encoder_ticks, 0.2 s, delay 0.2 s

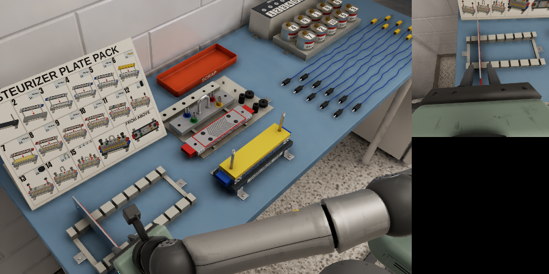R joints -82 68 -38 47 -8 53 74, 463 656 977, 70 0 -71, 2 -100 1, 30. Torso joints 548. Base. Camera 95 825 1724, 47 -50 -73, -70 -71 4
1118,2826,1614,2585,1957,2650,2888,30,548,0,0,2048

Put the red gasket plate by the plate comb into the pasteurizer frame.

1118,2850,1610,2563,1956,2651,2912,30,548,0,0,2048
